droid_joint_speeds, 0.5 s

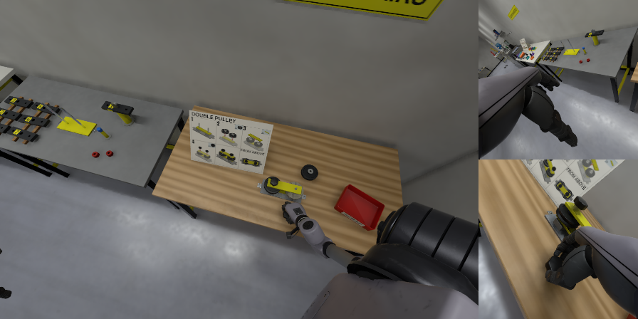R joints -34 9 68 -79 -13 111, 176 -343 884, 0 0 -100, 88 -48 0, 34, tips 21 25 124, 23 74 125, 5 74 125, -12 43 56, -28 40 51. L joints 28 27 96 26 -87 3, 592 425 1312, 0 0 -100, -100 0 0, 96, tips 15 12 123, 26 -105 124, 5 -106 125, -16 -106 122, -40 -102 103. Torso joints 790. Base. Camera 205 -43 1883, 32 -30 -90, -69 -73 0

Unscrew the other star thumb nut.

[-0.15, -0.18, 0.53, 0.87, -0.46, -0.76, 0.35, -0.011, -0.035, 0.002, 0.003, 0.029, 0.000, 0.000, 0.029, 0.000, 0.000, -0.006, 0.015, 0.000, -0.002, 0.008, 0.00, 0.00, 0.00, 0.00, 0.00, 0.00, 0.00, 0.000, 0.000, 0.000, 0.000, 0.000, 0.000, 0.000, 0.000, 0.000, 0.000, 0.000, 0.000, 0.000, 0.000, 0.000, 0.000, 0.000, 0.000, 0.000]
